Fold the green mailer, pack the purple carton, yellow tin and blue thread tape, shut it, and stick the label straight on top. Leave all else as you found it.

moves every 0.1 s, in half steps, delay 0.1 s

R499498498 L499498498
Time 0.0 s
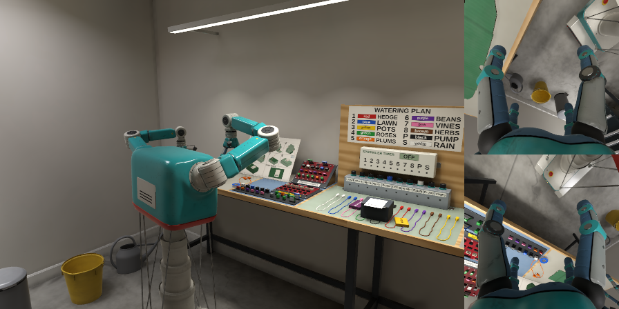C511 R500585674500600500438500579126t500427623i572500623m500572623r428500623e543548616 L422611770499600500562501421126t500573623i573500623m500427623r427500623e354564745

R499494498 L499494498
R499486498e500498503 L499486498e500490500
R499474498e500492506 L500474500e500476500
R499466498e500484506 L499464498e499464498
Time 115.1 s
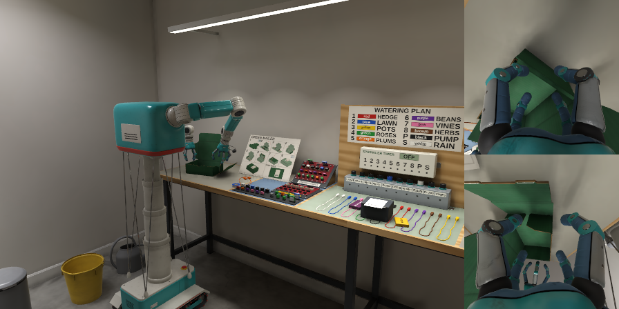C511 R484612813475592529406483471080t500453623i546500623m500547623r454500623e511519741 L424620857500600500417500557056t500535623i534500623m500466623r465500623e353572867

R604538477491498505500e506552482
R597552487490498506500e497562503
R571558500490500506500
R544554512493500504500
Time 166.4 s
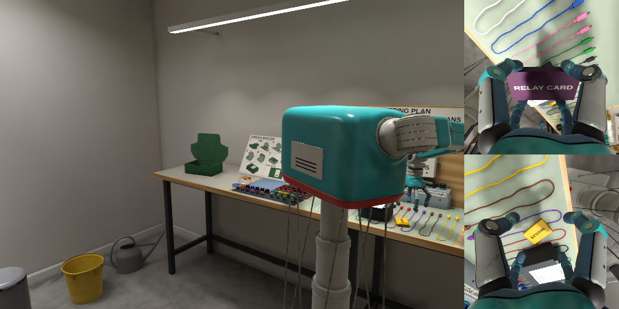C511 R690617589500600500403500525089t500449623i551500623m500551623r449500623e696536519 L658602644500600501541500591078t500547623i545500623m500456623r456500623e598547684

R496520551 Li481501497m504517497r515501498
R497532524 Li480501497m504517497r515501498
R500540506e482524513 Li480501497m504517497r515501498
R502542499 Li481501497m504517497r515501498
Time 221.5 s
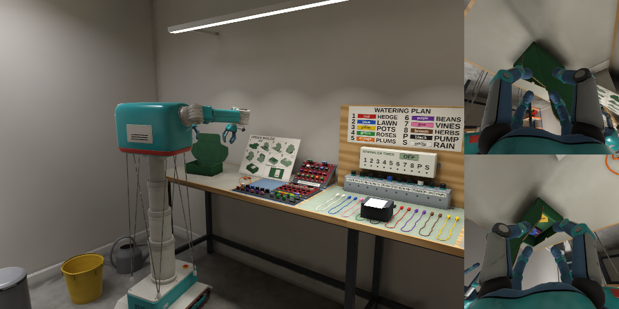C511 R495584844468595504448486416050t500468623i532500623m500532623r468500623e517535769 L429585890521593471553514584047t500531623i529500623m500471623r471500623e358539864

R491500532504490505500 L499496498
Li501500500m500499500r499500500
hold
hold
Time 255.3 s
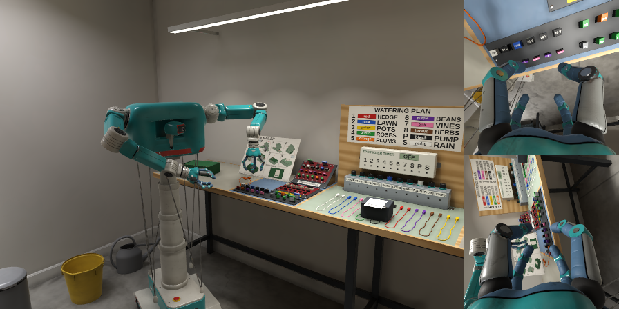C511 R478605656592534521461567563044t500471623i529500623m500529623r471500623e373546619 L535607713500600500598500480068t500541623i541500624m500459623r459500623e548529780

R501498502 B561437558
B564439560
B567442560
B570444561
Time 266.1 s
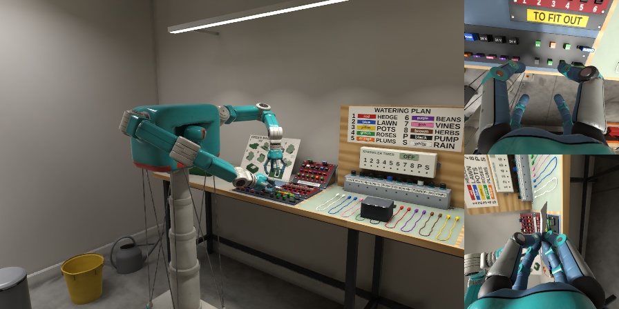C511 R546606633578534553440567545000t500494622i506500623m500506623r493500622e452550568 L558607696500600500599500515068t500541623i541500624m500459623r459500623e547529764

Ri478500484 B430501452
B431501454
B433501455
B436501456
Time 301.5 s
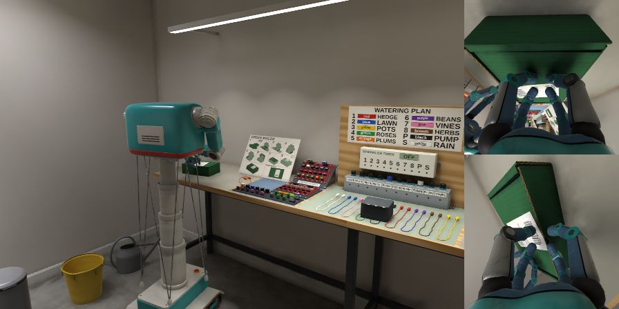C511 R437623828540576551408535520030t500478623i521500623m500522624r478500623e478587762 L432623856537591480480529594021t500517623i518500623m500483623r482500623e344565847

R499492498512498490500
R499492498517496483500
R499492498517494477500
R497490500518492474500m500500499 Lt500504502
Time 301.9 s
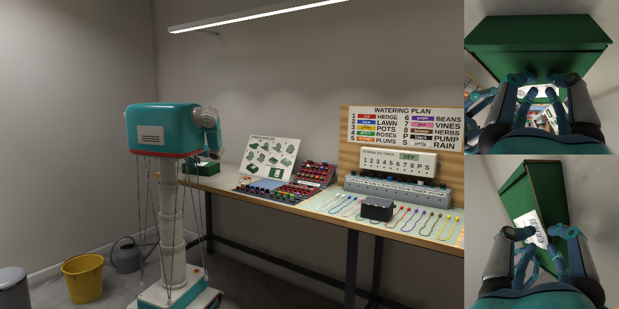C511 R437621828546566559412542521030t500478623i521500623m500522624r478500623e477587762 L433623855537591480480529594022t500518623i518500623m500483623r482500623e344565846

R498490501516490473500m500499499
R498492504515488471500
R500492506513490473500
R501492504513494478500m500502501
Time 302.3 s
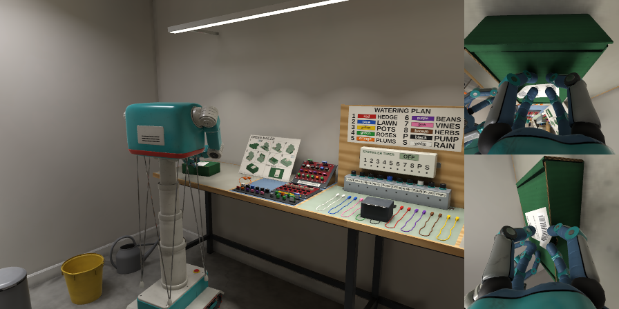C511 R437620828553548570421558521028t500478623i521500623m500520622r478500623e476586764 L433623855537591480480529594022t500518623i518500623m500483623r482500623e344565846

R501494504512498487500 Lt500503502
R503496503510500494500m500501501
R501498502507502499500
R501498502
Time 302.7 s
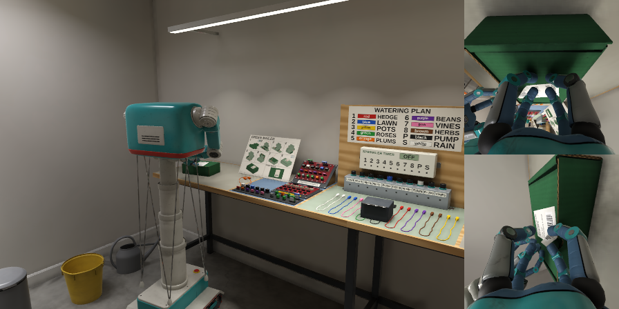C511 R438618829556537574426562525030t500478623i521500623m500522623r478500623e475585765 L433623856537591480480529594021t500517623i518500623m500483623r482500623e344565847

hold
hold
hold
R501496502489492499500
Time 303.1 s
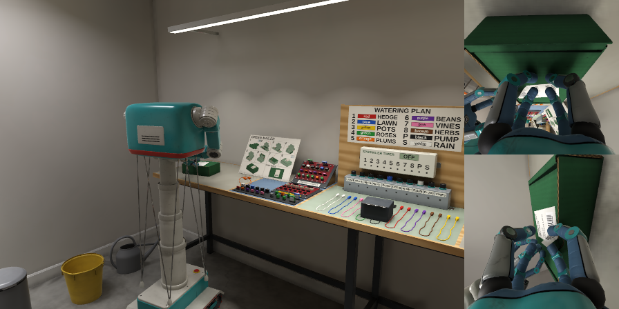C511 R438618830556537574426562526030t500478623i521500623m500522624r478500623e475585765 L433623856537591480480529594021t500517623i518500623m500483623r482500623e344565847

R504496505477482501500 Lt500504501
R507496508474480501500
R505496506473480499500
R502496506473480499500
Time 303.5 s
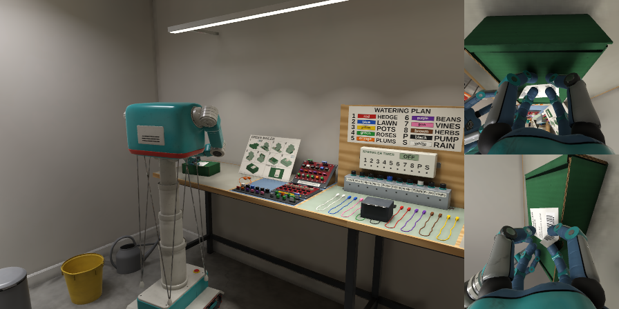C511 R438618831547549573424564506030t500478623i521500623m500522624r478500623e480583766 L433623856537591480480529594021t500517623i518500623m500483623r482500623e344565846

R504496507474480501500
R505496509474480501500
R504496507477482501500
R503496503486488499500
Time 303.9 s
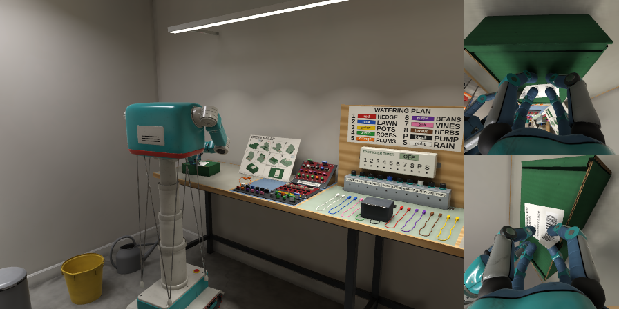C511 R439618833536563569424563482030t500478623i521500623m500522624r478500623e487580768 L433623856537591480480529594022t500518623i518500623m500483623r482500623e344565846

R500498500494496500500 Lt500504502
hold
hold
R499500498t500505500i496500500m500495500r504500500
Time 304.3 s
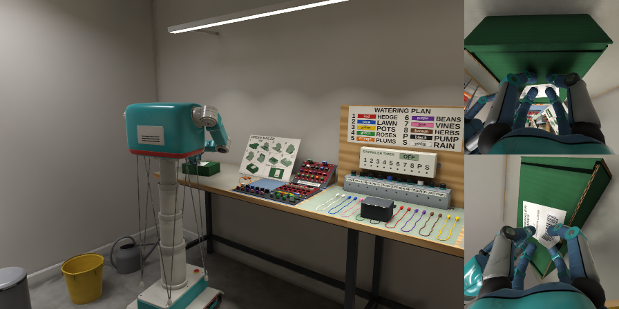C511 R439618833533566567425562476030t500478623i521500623m500522624r478500623e488578768 L433623856537591480480529594022t500518623i518500623m500483623r482500623e344565846

R496502498i495500500m500494500r505500500
R496502498t500505500i495500500m500494500r505500500
R495502497t500504500i495500500m500495500r505500500
R495502497t500504498i495500498m500494497r505500498
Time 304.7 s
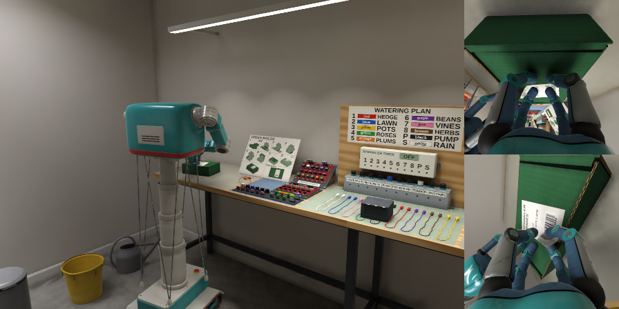C511 R439619833533566567425562476020t500484623i517500623m500517624r483500623e488579768 L433623856537591480480529594022t500518623i518500623m500483623r482500623e344565846

R496502498t500510495i486500493m500485492r514500493
R496500498t500503499i496500498m500495498r504500498
Rt500505498i492500497m500492497r508500497
Rt500507496i489500494m500488493r511500494
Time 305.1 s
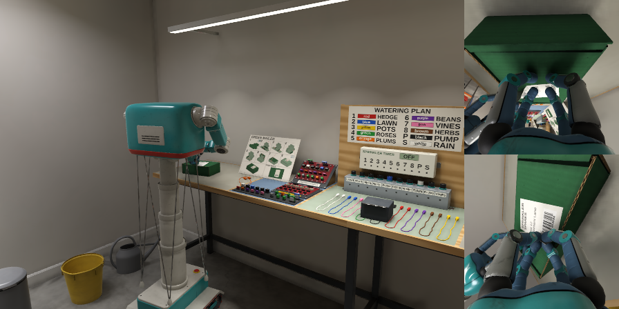C511 R438620833533566567425562476005t500490621i509500620m500509620r491500620e487579768 L433623856537591480480529594021t500518623i518500623m500483623r482500623e344565846

Rt500506497i491500495m500490494r509500495
Rt500503499i494500497m500493497r505500498
Rt500501500i497500499m500496498r502500499
Ri496500498m500495497r503500498
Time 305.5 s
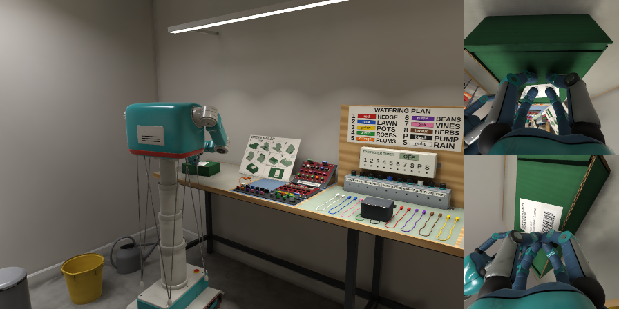C511 R438620833533566567425562476002t500492620i507500620m500507620r493500620e487579768 L433623856537591480480529594021t500518623i518500623m500483623r482500623e344565846

R500496500496500501500t500508495i487500492m500486491r512500492
R501496502494500502500t500515489i478500483m500477482r521500484
R501494502494500502500t500515490i478500483m500476482r521500484
R500496500496500501500
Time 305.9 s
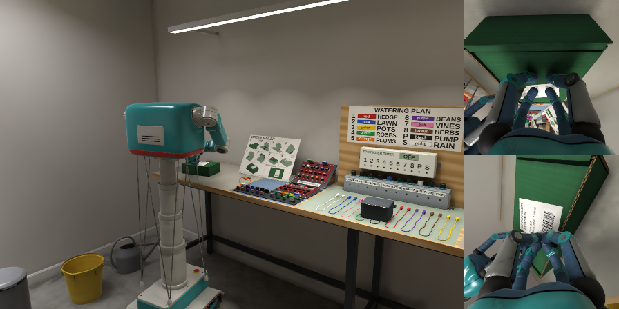C511 R438620833532569565424560474000t500493619i506500619m500507620r494500619e487579768 L433623856537591480480529594021t500518623i518500623m500483623r482500623e344565846

R500496500496500501500
R501496502494500502500
R503494503488502505500t500513491r521500484
R503492503481502506500
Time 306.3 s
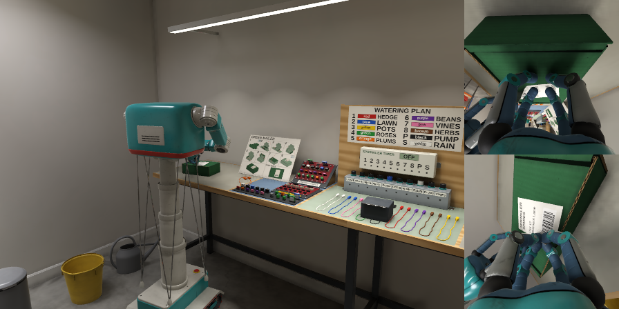C511 R438619833531572562423557471000t500493620i506500620m500507620r494500619e487578769 L433623856537591480480529594021t500518623i518500623m500483623r482500623e344565846

R502490506477500507500
R504492507475500508500
R504492507474500509500
R504492507472502508500
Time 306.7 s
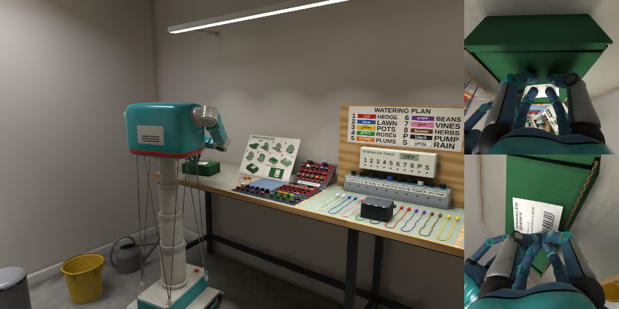C511 R438618834526584548420547462000t500493620i506500620m500507620r494500619e487576770 L433623856537591480480529594021t500518623i518500623m500483623r482500623e344565846

R504492505483502504500
R501496502494500502500
Lt500504502
hold
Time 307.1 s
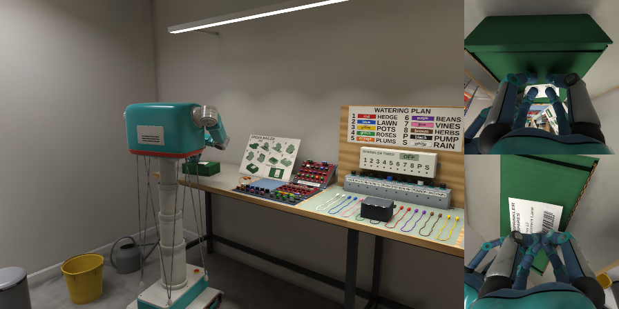C511 R438618835523589538418539457000t500493620i506500620m500507620r494500619e486574772 L433623856537591480480529594021t500517623i518500623m500483623r482500623e344565846

hold
R502496499
R500492497
R502490499
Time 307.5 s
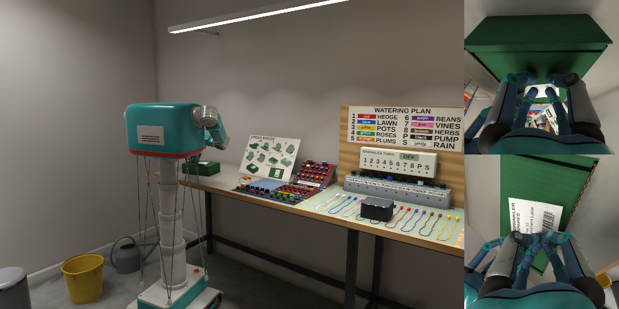C511 R438618835523589538418539457000t500493620i506500620m500507620r494500619e486574772 L433623856537591480480529594021t500517623i518500623m500483623r482500623e344565846

R500490500
R500490500
R500490500t500512492m500476481
R500490500
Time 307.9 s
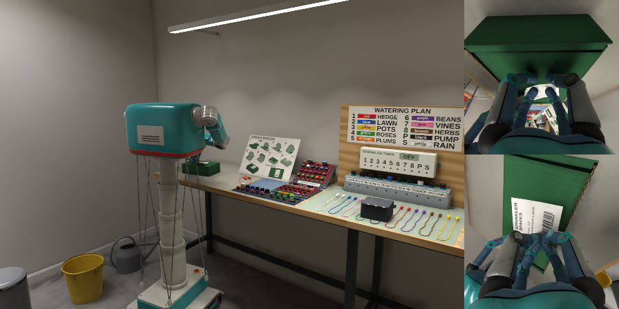C511 R438616835523589538418539457000t500493620i506500620m500507620r494500619e486573773 L433623856537591480480529594021t500517623i518500623m500483623r482500623e344565846

R500492500
R502494499
R502496499
hold
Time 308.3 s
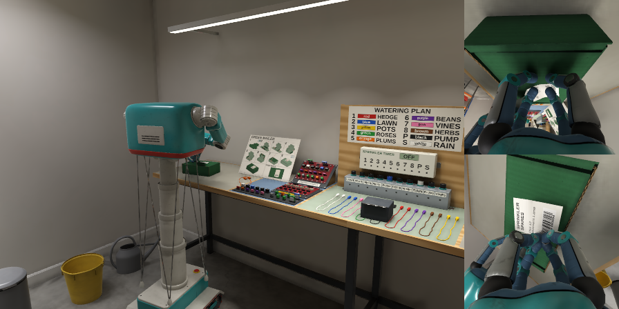C511 R439615835523589538418539457000t500493620i506500620m500507620r494500619e486573773 L433623856537591480480529594021t500517623i518500623m500483623r482500623e344565846

hold
R500494500
R500492500
R500490500 Lt500505502
R500490500m500476480r522500483
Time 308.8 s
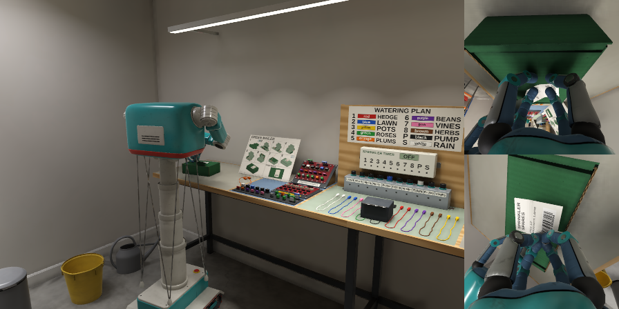C511 R439614836523589538418539457000t500493620i506500620m500507620r494500619e486573773 L433623856537591480480529594021t500517623i518500623m500483623r482500623e344565846

R502488499
R500488497
R499488498 L497504497498500501500
R499490498
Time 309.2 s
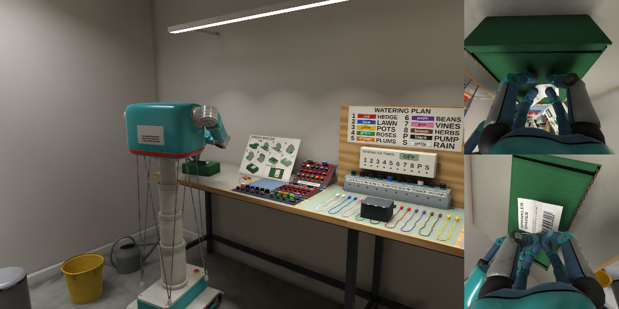C511 R439613836523589539418539458000t500493620i506500620m500507620r494500619e486572774 L433623855537591480480529594021t500517623i518500623m500483623r482500623e344565846

hold
hold
Lt500507502
hold
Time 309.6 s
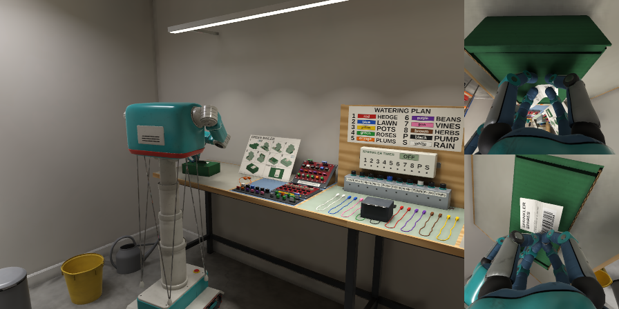C511 R439612836523589539418539458000t500493620i506500620m500507620r494500619e486572774 L433623855537590479480530593020t500516622i518500623m500483623r482500623e344566846

hold
R501492504496500501500
R503488510490500503500 Lt500507503
R505486515483500504500t500511493r522500482 Lt500507503
R506486516480500507500
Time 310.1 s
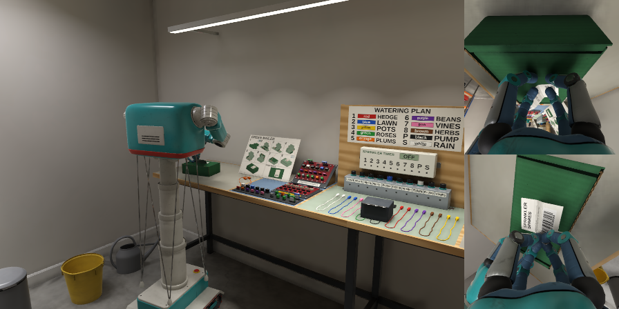C511 R439611838521592534418535455000t500493620i506500620m500507620r494500619e486570775 L433623855537590479480530593021t500517622i518500623m500483623r482500623e344566846

R506486519480502507500 L497506500
R507488520480502507500
R507488518480500507500 L496506498t500508503
R506490516481500506500
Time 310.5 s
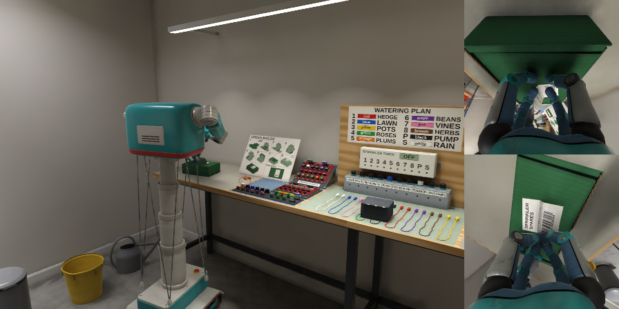C511 R441609841516597518416523451000t500493620i506500620m500507620r494500619e482565779 L433623855537590479480529593020t500517622i518500623m500483623r482500623e344566846

R502490509487500503500
hold
R500490497
Ri479500484m501475479 L496506498t500509503
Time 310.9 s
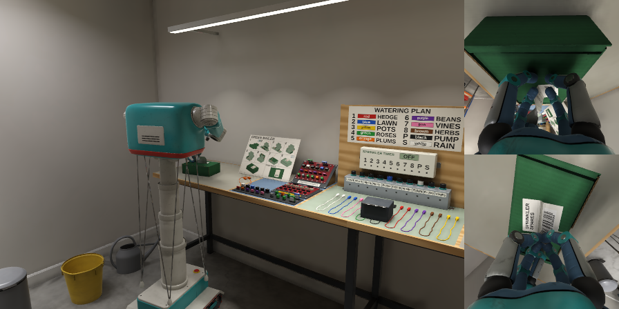C511 R441608843514599510416517449000t500493620i506500620m500507620r494500619e480562781 L433623855537590479480530593020t500516622i518500623m500483623r482500623e344566846

R499492498m501475479r520500484
hold
hold
Lt500509504
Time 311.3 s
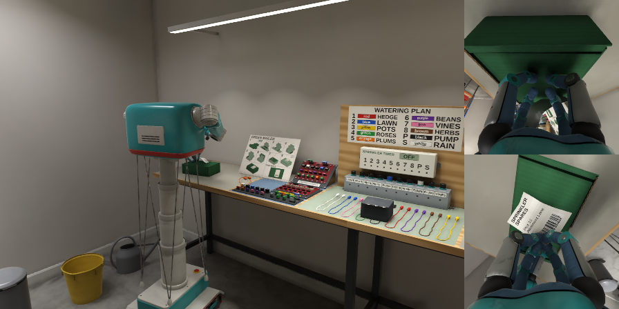C511 R441607843514598511416517449000t500493620i506500620m500506620r494500619e480561781 L433623855537590479480529593020t500517622i518500623m500483623r482500623e344566846

hold
hold
R496498493513504497500 L491492502t500512503i502500500m500498500r498500500
R493496485526510491500 L487478506500498503500
